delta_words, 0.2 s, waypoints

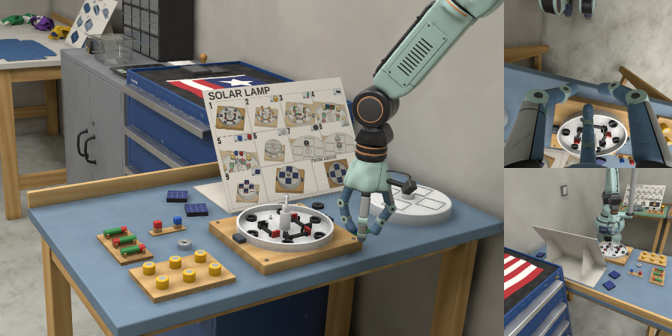R 244 565 1237, 0 100 -1, -96 0 -29, 35, tips 0 -26 147, 22 13 146, -22 13 146. Base. Camera 655, 1 34 94, 100 -4 0

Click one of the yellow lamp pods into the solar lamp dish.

R right 0 tipaway 0 open 1t500500500i500500500m500499500 B515520500
